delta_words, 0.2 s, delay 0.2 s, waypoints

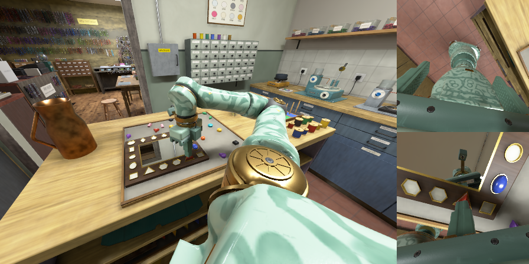R -36 311 364, 0 100 0, 57 0 82, 0. L -294 35 -66, 0 100 0, 38 0 92, 110. Base. Head -68 32. Camera 1426, 0 52 85, 100 0 0

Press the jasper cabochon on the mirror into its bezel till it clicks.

R right 1 down 18 away 1 tipaway 0 L right 0 B500500500 E501500
